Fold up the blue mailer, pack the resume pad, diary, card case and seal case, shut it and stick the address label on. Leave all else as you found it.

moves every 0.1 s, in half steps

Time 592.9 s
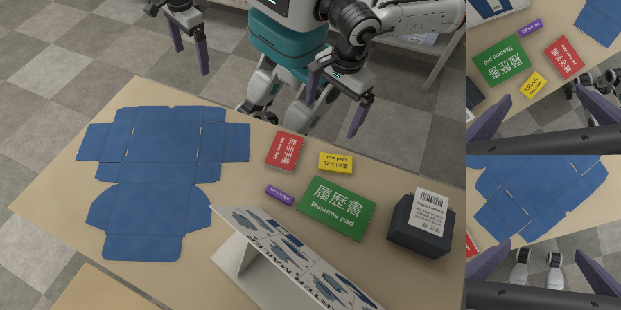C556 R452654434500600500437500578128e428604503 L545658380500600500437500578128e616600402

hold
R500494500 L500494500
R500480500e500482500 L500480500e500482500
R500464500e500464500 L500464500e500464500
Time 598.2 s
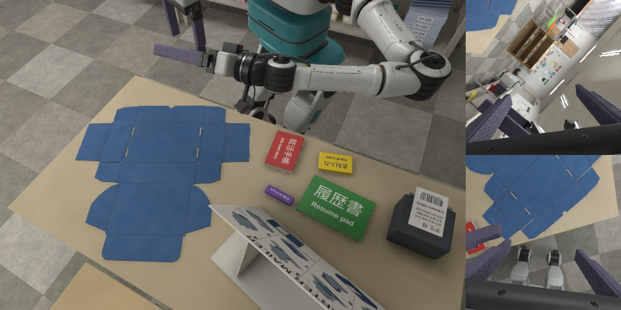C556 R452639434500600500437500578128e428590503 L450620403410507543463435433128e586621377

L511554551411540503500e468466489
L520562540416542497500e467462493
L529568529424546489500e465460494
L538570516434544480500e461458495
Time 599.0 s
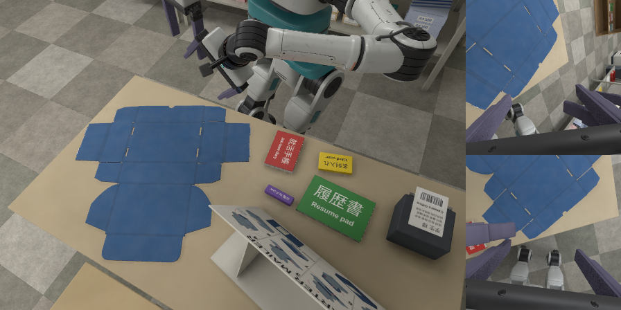C556 R452639434500600500437500578128e428590503 L464646410453575547440434545128e571605375

L548526459461516468500e472464504
L549518452462512469500e473464506
L546508451465510473500e479464508
L546500451467508474500
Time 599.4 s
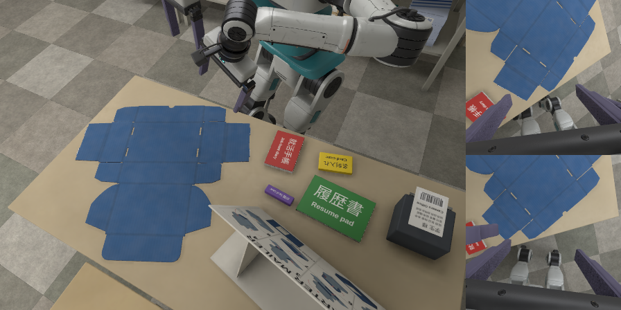C556 R452639434500600500437500578128e428590503 L476650398479595524434468568128e566597376

L547494453470508475500
L546490457475506478500
L544490464480506483500e500474508
L538490472483506486500e505474509
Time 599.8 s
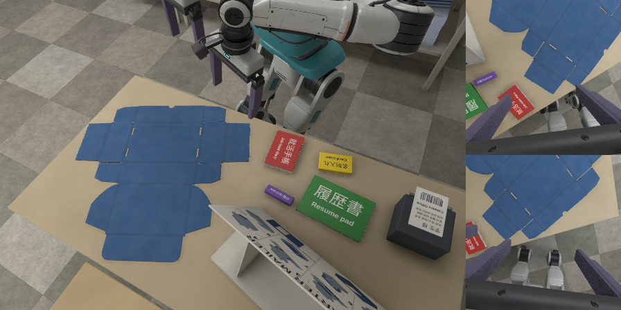C556 R452639434500600500437500578128e428590503 L485648390492599508434489574128e565591378

L532490480486506489500e504484505
L523492487491504492500e503488503
L518494491494504493500
L511498495
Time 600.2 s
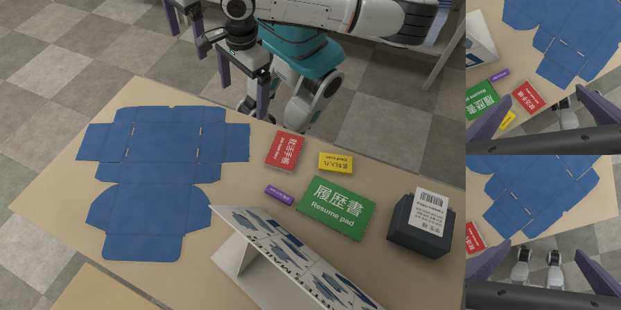C556 R452639434500600500437500578128e428590503 L491646386499600500437499578128e566588379

hold
hold
L500500500
B506500504
B519500512
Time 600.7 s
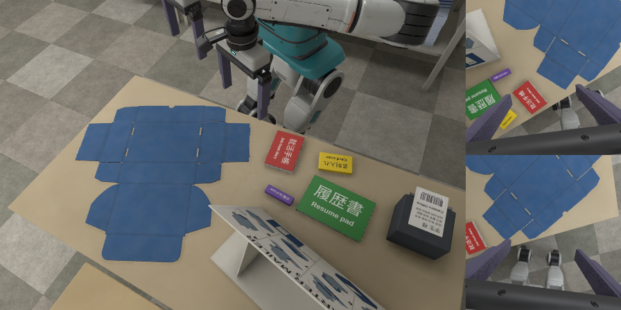C556 R452639434500600500437500577128e427590502 L491646386500600500437500577128e566588378

B535501522
R496504495 L496504495 B546501530
B550501533
L502500499 B548501530
